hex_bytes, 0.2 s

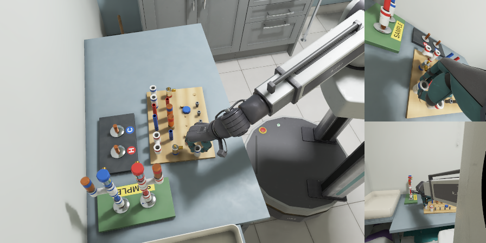R 38 929 494, 1 100 0, -95 1 31, 18, tips 15 28 122, 24 61 123, 6 62 123, -8 29 70, -17 30 62. Base. Camera 1803, -1 84 55, 100 2 0

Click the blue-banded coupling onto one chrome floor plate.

7FF8546E5800800800F7B80080D7F38017F37F38008008008027F87E48027FA7ED800800800
